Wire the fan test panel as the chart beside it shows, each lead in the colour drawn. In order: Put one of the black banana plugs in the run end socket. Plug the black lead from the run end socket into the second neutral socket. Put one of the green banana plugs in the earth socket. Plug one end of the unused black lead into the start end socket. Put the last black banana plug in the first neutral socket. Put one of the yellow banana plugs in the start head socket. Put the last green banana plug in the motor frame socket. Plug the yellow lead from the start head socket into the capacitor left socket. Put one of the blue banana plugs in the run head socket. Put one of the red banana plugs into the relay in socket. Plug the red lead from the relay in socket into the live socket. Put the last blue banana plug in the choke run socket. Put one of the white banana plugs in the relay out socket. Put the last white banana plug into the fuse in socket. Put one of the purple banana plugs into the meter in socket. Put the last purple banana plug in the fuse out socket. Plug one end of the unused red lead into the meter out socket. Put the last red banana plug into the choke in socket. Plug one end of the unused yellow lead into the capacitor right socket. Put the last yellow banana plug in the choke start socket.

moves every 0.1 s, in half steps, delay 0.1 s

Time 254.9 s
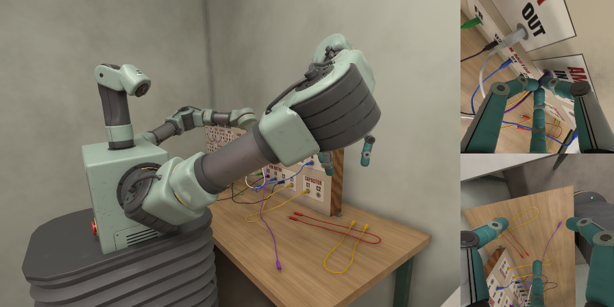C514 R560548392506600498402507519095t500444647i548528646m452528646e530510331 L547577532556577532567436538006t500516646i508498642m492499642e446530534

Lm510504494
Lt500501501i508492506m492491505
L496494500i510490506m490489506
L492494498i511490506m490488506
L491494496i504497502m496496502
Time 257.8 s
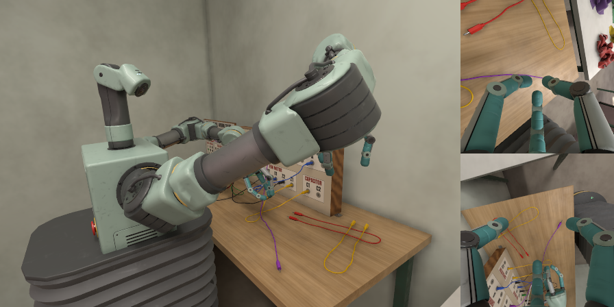C514 R560548392506600498402507519095t500444647i548528646m452528646e530509331 L526593451542578453552437442019t500517647i515491647m485491646e454543532

L501544394500548500500
L502546397500548500500
L503550400500548500500
L501558403500548500500
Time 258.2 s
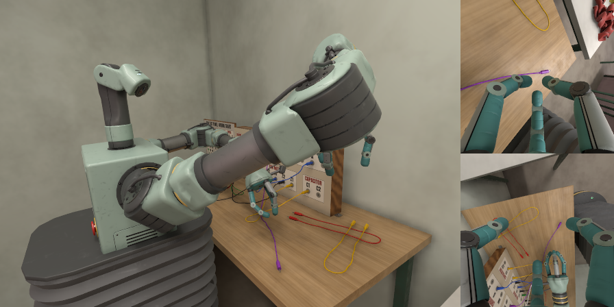C514 R560548392506600498402507519095t500444647i548528646m452528646e529509331 L527600434528578443534437430019t500517647i515491647m485491646e466549522

L501564419500548500500
L500570445500548500500
L500566471498546499500
L499556488498542499500
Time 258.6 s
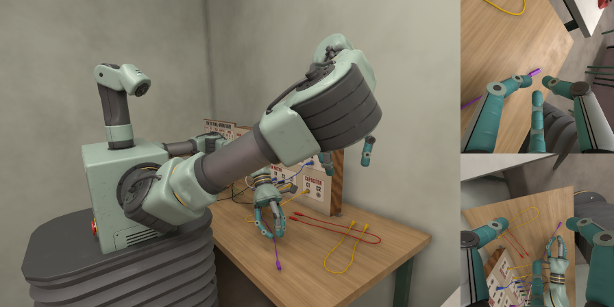C514 R560548392506600498402507519095t500444647i548528646m452528646e529509331 L527611420511578438514437423019t500517647i515491647m485491646e476558510

L499538497498532499500
hold
L496506500501508498500
hold
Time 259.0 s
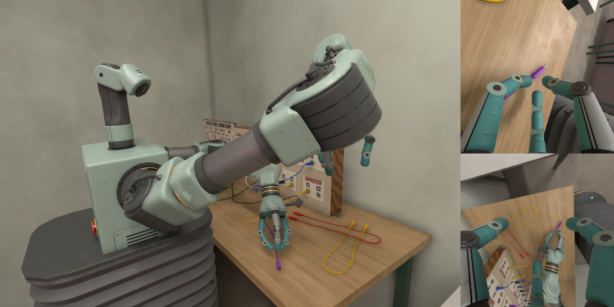C514 R560548392506600498402507519095t500444647i548528646m452528646e529509331 L527619418499577437499437423019t500517647i515491647m485491646e479564506

hold
hold
hold
hold
L500510482500502500500
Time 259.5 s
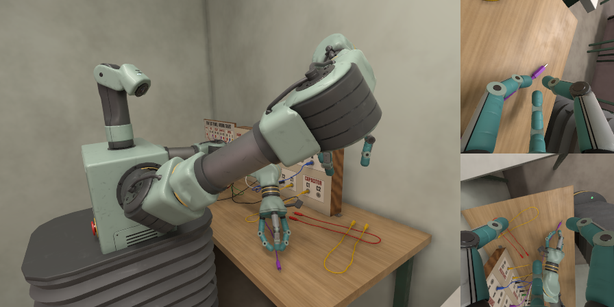C514 R560548392506600498402507519095t500444647i548528646m452528646e529509331 L527619418498578437498437422019t500517647i515491647m485491646e479564505

L500522467
L498532466
L499534479
L497534492
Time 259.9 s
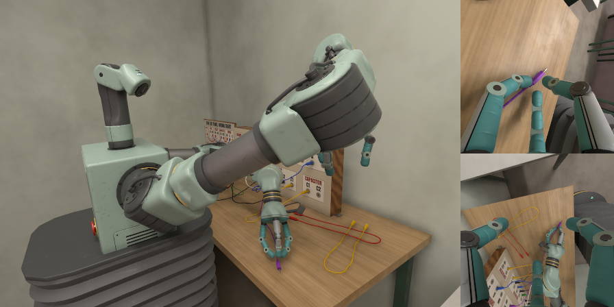C514 R560548392506600498402507519095t500444647i548528646m452528646e529509331 L527623414498578437497437422019t500517647i515491647m485491646e480566502

L498532499
L497522501
hold
Li501496502m499496502
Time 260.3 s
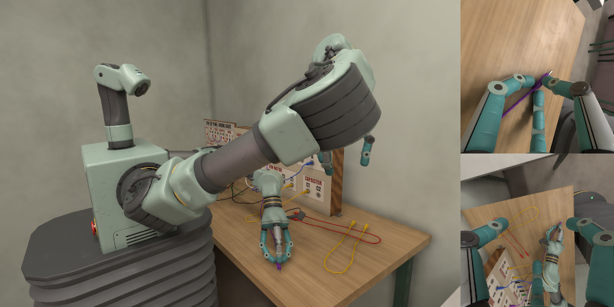C514 R560548392507600498402507519095t500444647i548528646m452528646e530509331 L527626414498577437497437423016t500517647i514496645m486495645e480569501

Li501494502m499494502
hold
Li502492503m498492503
Li481507489m518506490
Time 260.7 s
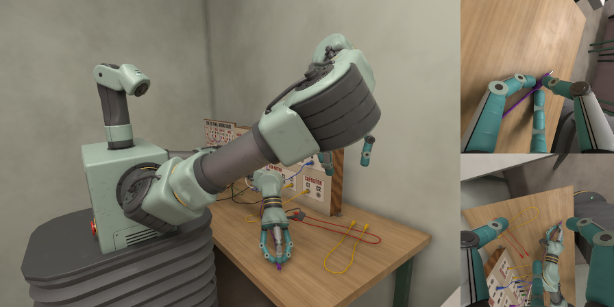C514 R560548392506600498402507519095t500444647i548528646m452528646e530509331 L527627413498577437497437423014t500517647i514496645m486496645e480569501

Li481507488m519507489
Li485506490m515506491
Li489501495m510501495
Lt500498499
Li490500495
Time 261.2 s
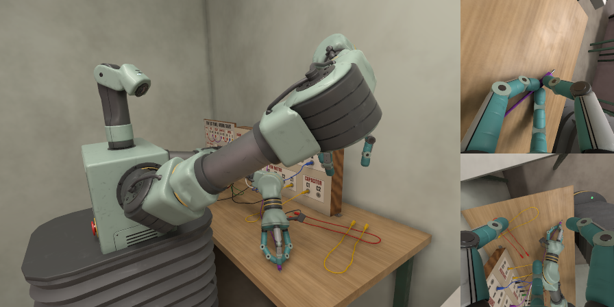C514 R560548392506600498402507519095t500444647i548528646m452528646e530509331 L527628413498577437497437423007t500518647i508500642m492500642e480570501

hold
Lm509500496
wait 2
L494490504
L489480508
L481468522502492501500
L470458537500482500500
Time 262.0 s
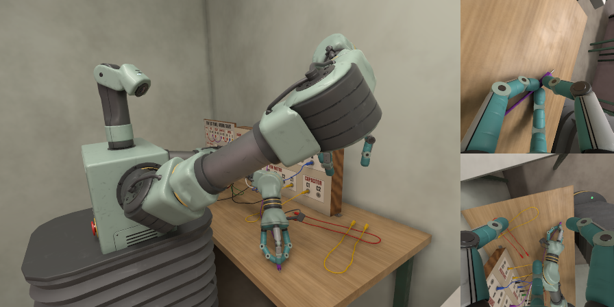C514 R560548392506600498402507519095t500444647i548528646m452528646e529509331 L527627414498578437497437422006t500518647i508499642m491499642e480569502

L457450555500472500500
L446440568500466500500
L436432580500462500500e428442597
L429426586500460500500
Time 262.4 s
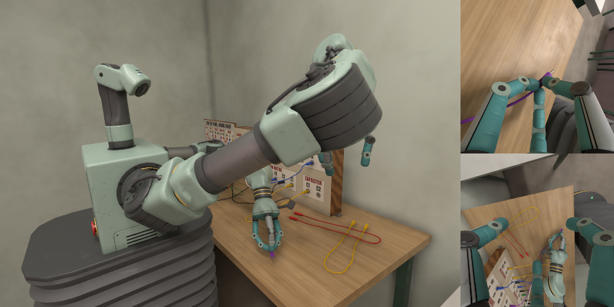C514 R560548392506600498402507519095t500444647i548528646m452528646e529509331 L521620421506578438508437422006t500517646i508499642m491499642e474563512

L424424590500460500500
L424424592502458501500
L423424594502458501500
L423424594501458503500
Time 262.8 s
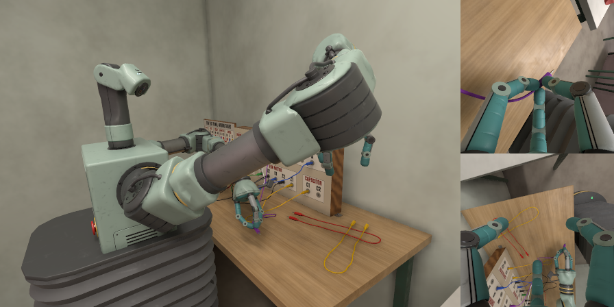C514 R560548392506600498402507519095t500444647i548528646m452528646e530509331 L511608436520578441525437426006t500517646i507499642m491499642e459553529

L425424595499460502500
L425424595499460502500
L425424595500460500500
L425424593502460501500e361452541
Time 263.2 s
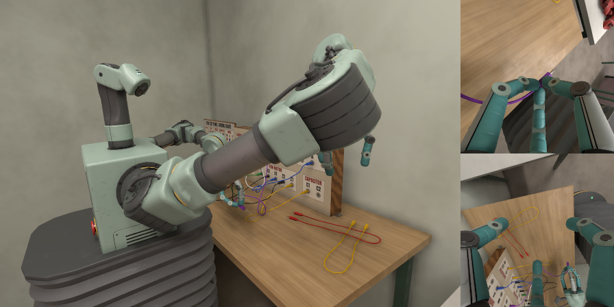C514 R560548392506600498402507519095t500444647i548528646m452528646e530509331 L499596452533578447542438434006t500517646i507499642m491499642e439545541

L425424593502460501500
L427426594502460501500
L431430600499460502500
L439436606499460502500
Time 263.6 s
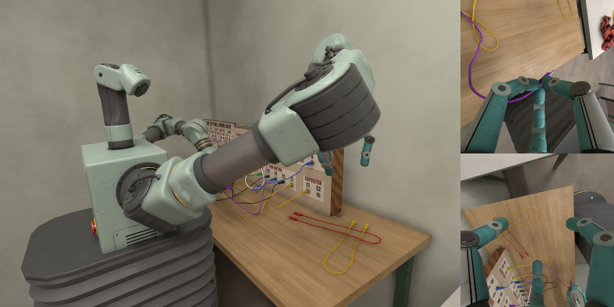C514 R560548392506600498402507519095t500444647i548528646m452528646e530510331 L487584468544579457556438445006t500517646i507499642m491499642e416538547

L455448616499460502500
L468460624502460501500
L488478629502458501500
L504492632502458501500
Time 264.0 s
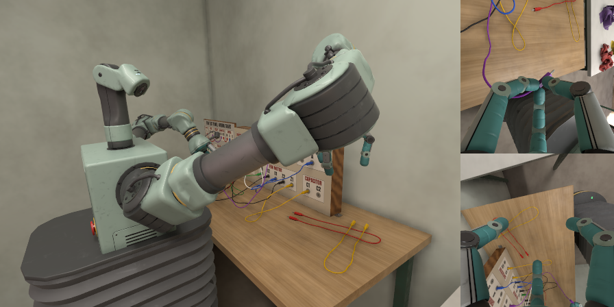C514 R560548392506600498402507519095t500444647i548528646m452528646e530510331 L480575487553579468568438460006t500517646i507499642m491499642e393538548

L519506633502458501500
L529514631502460501500e477510498
L536516630502460501500
L538514631502458501500
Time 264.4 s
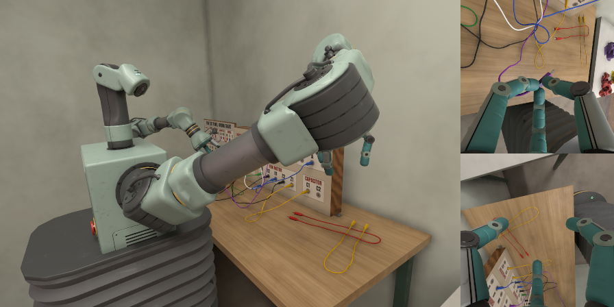C514 R560548392507600498402507519095t500444647i548528646m452528646e530510331 L482575509558579481575439476006t500517646i507499642m491499642e384542547

L541510630502458501500
L543502629502458501500
L544492627500458500500
L547482626500458500500
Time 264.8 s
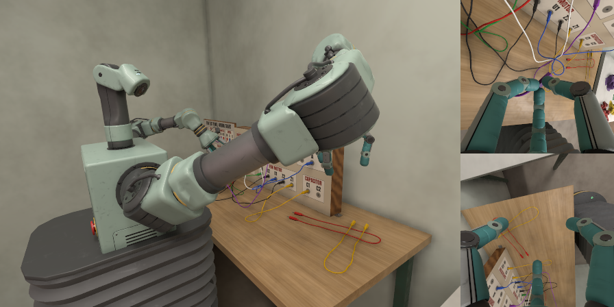C514 R560548392507600498402507519095t500444647i548528646m452528646e530510331 L489577531560580495579439494006t500517646i507499642m491499642e385542547

L550472623502458501500
L554466620502458501500
L561470615502458501500e575470500
L566482608502458501500
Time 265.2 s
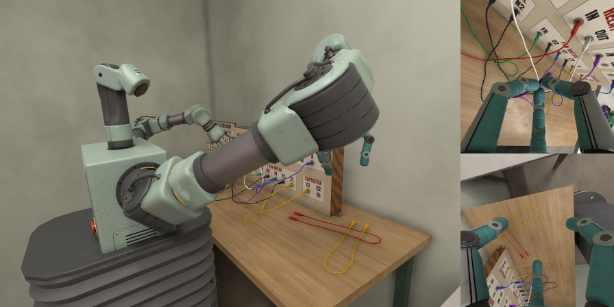C514 R560548392507600498402507519095t500444647i548528646m452528646e530510331 L498574553559580509579440513006t500517646i507499642m491499642e393540548

L567502587503458499500
L565520564503460499500
L555528539503464499500
L540526523500468500500
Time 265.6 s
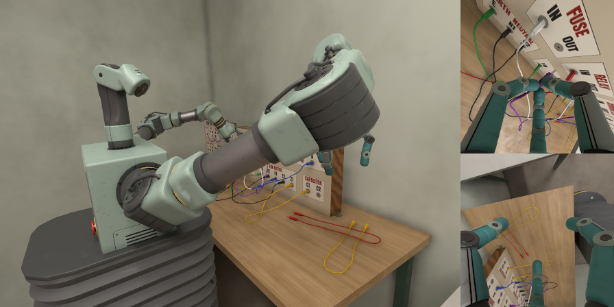C514 R560548392507600498402507519095t500444647i548528646m452528646e530510331 L509573569555580523574440531006t500517646i507499642m491499642e406537548

L523514513500478500500
hold
L502500501
hold
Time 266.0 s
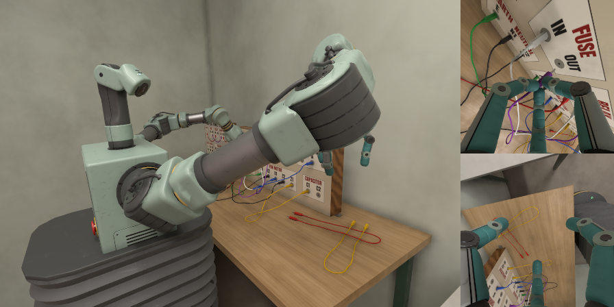C514 R560548392506600498402507519095t500444647i548528646m452528646e530509331 L514577572551580530569441541005t500517646i507498642m492499642e414537547

L499498497503500499500
hold
hold
hold
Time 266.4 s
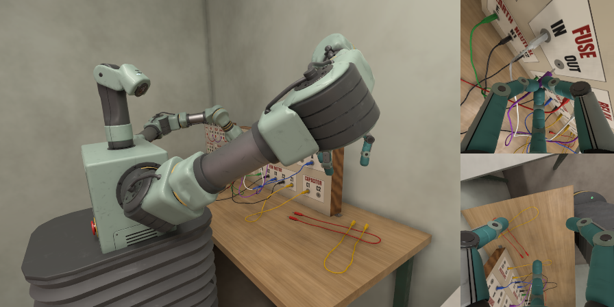C514 R560548392507600498402507519095t500444647i548528646m452528646e529510331 L514577572551580531569440541005t500517646i507498642m492499642e414537547

L503498504496502503500
L508498506495504506500
L514498509
L514498507
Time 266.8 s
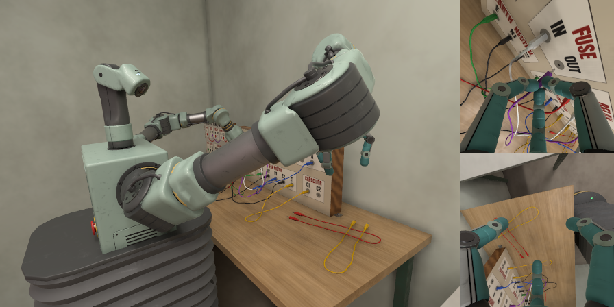C514 R560548392507600498402507519095t500444647i548528646m452528646e530510331 L515577573550581530570441541005t500517646i507498642m492499642e415537547

L512496508
L513496506
L512494508
L514494509
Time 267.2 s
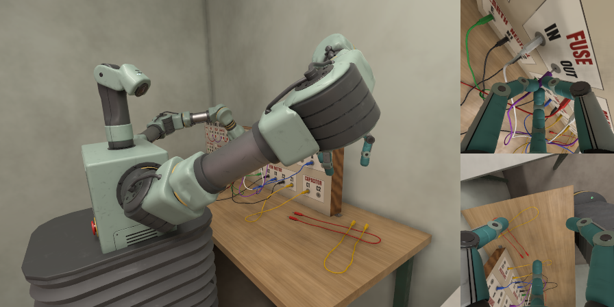C514 R560548392506600498402507519095t500444647i548528646m452528646e530509331 L517577574549582529571443541005t500517646i507498642m492499642e418536546

L515494509
L518494508
L519494511
L519494511
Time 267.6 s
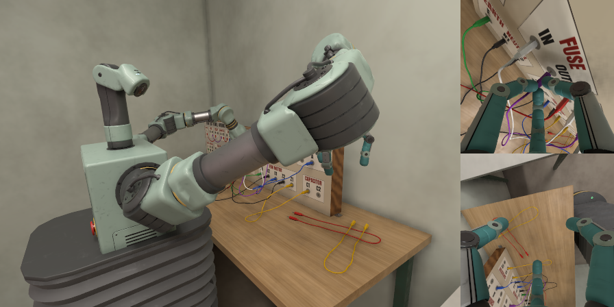C514 R560547392507600498402507519095t500444647i548528646m452528646e530510331 L519577576549582528571443541006t500517646i507496642m491497643e421536545

L519492511i491506494
L519494511i491508494m509507494
L517496510501500498500m509509494
Li491509494m510508494
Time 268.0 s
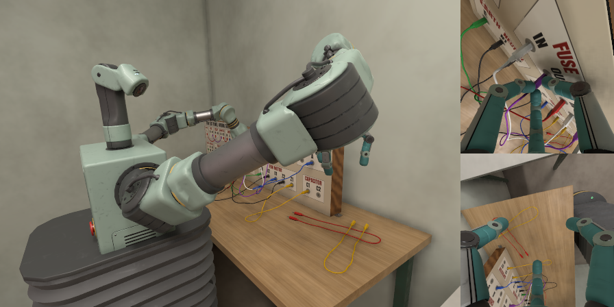C514 R559547392507600498402507519095t500444647i548528646m452528646e530510331 L521576576549583528571444542011t500517646i507491643m491491644e424536544

Li491507494
hold
hold
hold
L498500499
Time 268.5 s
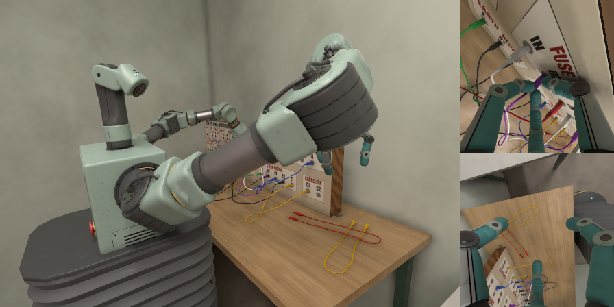C514 R559547392507600498402507519095t500444647i548528646m452528646e530510331 L522576577549583528571444542011t500517646i507491643m491491644e425536544

L491500496
L489500495
hold
hold
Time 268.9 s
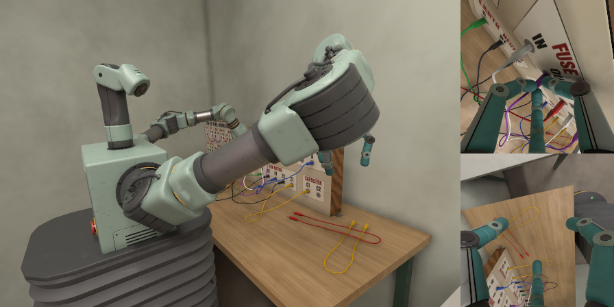C514 R560548392506600498402507519095t500444647i548528646m452528646e530510331 L521576576549582528571443542007t500517646i507495643m492495643e424536545

Li491503495m509503495
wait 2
Li495501498m505501498
L495494497i501500500m501500500
L492492494t500502500i501499500m499499500
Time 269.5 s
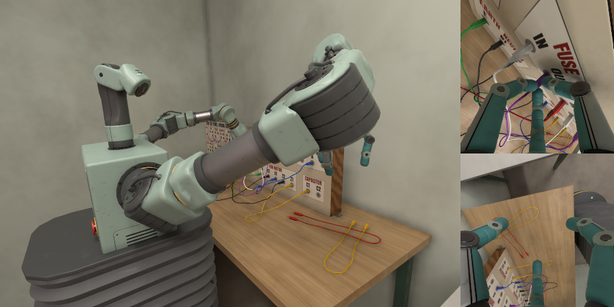C514 R560548392506600498402507519095t500444647i548528646m452528646e530509331 L521576576550582528571443541007t500516646i507496643m492496643e423536545

L486488491t500503500i503499500m497498500
L477478487497492505500t500505500i504498500m496498500
L465468479493484510500t500511500i513493502m488493502
L449456467489476515500t500518500i521488503m480488503
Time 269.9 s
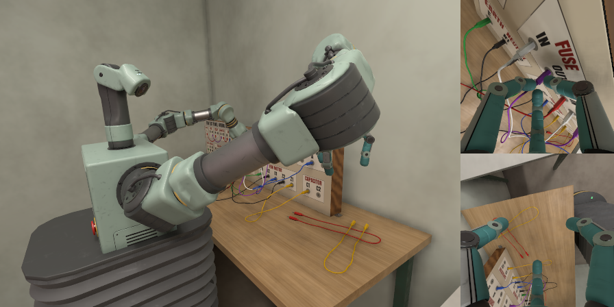C514 R560548392506600498402507519095t500444647i548528646m452528646e530509331 L518574575548583529571444543014t500521646i510494643m489494643e421535545

L433452455487470518500t500524500i526485503m475485503
L412462443484466519500t500526500i528484502m473484502
L397474436484464521500t500519500i521488501m479488501
L389486430482464520500
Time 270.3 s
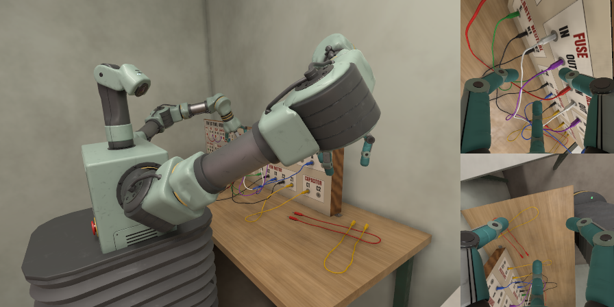C514 R560548392506600498402507519095t500444647i548528646m452528646e529509331 L507568568535589529567454558077t500549647i539478647m461478647e418528544

L389486426480464519500
L393474421481464517500
L402456417479464517500i501499500e464458487
L414438415477464516500e475448482
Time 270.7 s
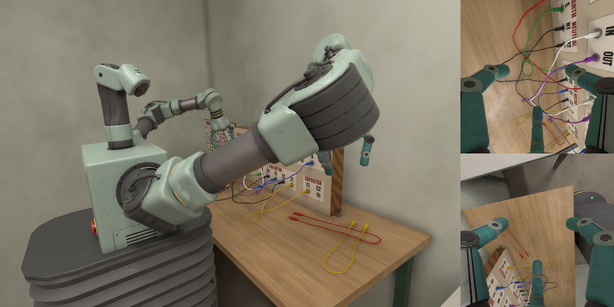C514 R560548392506600498402507519095t500444647i548528646m452528646e530510331 L489565556520595525557468575094t500555646i547473647m452473647e409524544

L425426416477464516500
L436424424475464515500
L449430434476466513500
L462442449478468509500
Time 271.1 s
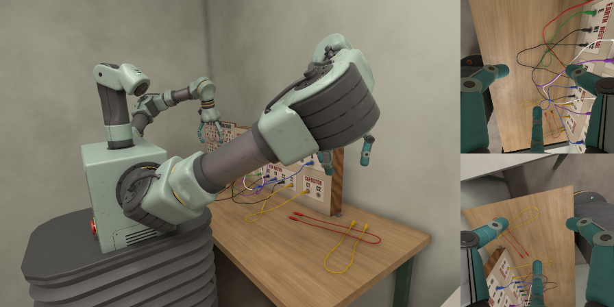C514 R560548392507600498402507519095t500444647i548528646m452528646e530509331 L476554543508598516542482589094t500555646i548472647m452473647e404515541

L471456462481474509500
L481472475487482505500
hold
hold
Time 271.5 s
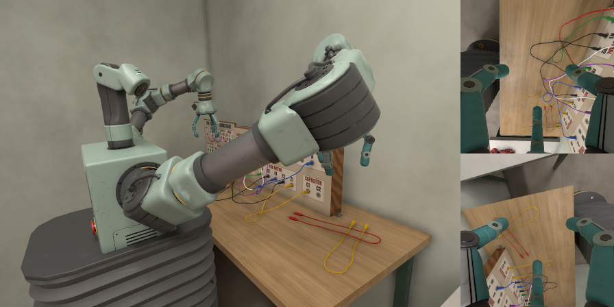C514 R560548392506600498402507519095t500444647i548528646m452528646e530509331 L472548537502600507530493595094t500555646i548472647m452473647e403511539

hold
L498498499
hold
B497503500
B487511500
B475521500
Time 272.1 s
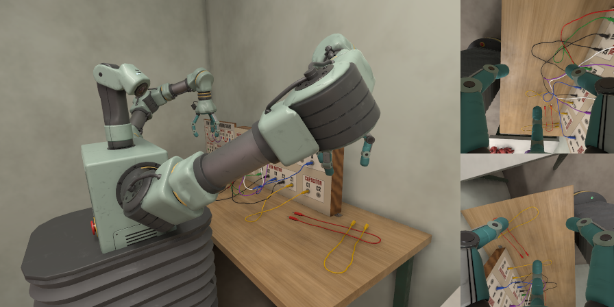C514 R560548392506600498402507519095t500444647i548528646m452528646e529509331 L472547537502600506529493595094t500555646i548472647m452473647e403510539

B467528500
B465530501
B470525501
B482516500
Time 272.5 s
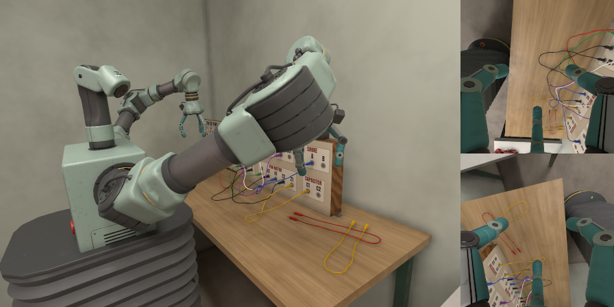C514 R542547395507600498402507519095t500444647i548528646m452528646e513509333 L454547539503600506529493595094t500555646i548472647m452473647e385510541

hold
hold
hold
hold
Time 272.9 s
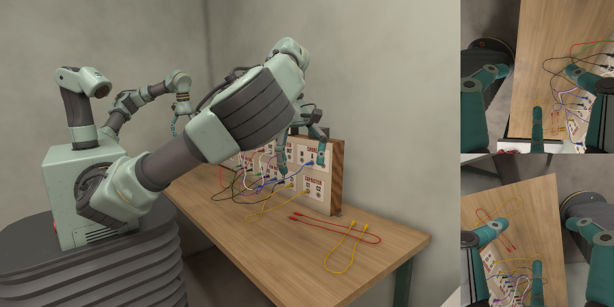C514 R537548396507600498402507519095t500444647i548528646m452528646e507510335 L449548541502600506529493595094t500555646i548472647m452473647e382510542

hold
hold
hold
hold
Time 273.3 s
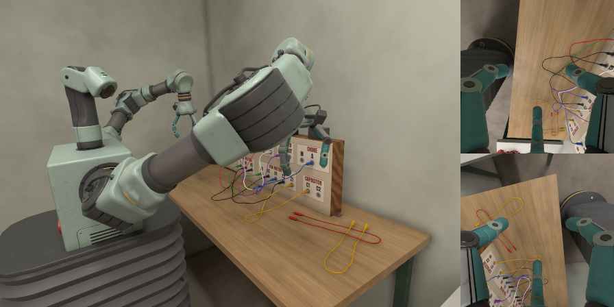C514 R537547396507600498402507519095t500444647i548528646m452528646e507509334 L448547540503600506529493595094t500555646i548472647m452473647e380510542

hold
hold
hold
hold
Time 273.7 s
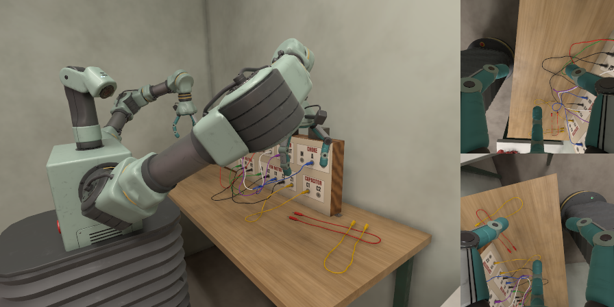C514 R538548396506600498402507519095t500444647i548528646m452528646e507509335 L450548541502600506529493595094t500555646i548472647m452473647e381510542

hold
R510510507499496497500t500505500i493496500m507496500
R528526515499490493500t500510500i489494500m511494500
R545544526498484490500i489494500m511494500
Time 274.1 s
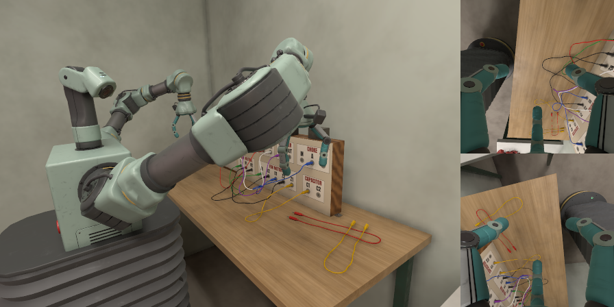C514 R537548396507600498402507518093t500445647i547527646m453527646e507510335 L449547541502600506529493595094t500555646i548472647m452473647e381510542

R556556531499480488500t500509500i490494500m510494500
R564566537500478487500t500511500i490494500m510494500
R572572540501478485500t500512500i490494500m510494500
R576576545501478485500t500512500i490494500m510494500
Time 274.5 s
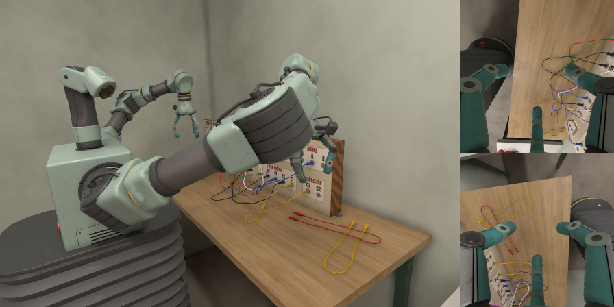C514 R546556401513599498401513508065t500458647i534520647m466520646e513516339 L449548541502600506529493595094t500555646i548472647m452473647e381510542

R578578545501478485500t500512500i490494500m510494500
R578580545501476485500t500512500i490494500m510494500
R579580544502476486500t500512500i489494500m510494500
R579578544503478484500t500512500i490494500m510494500
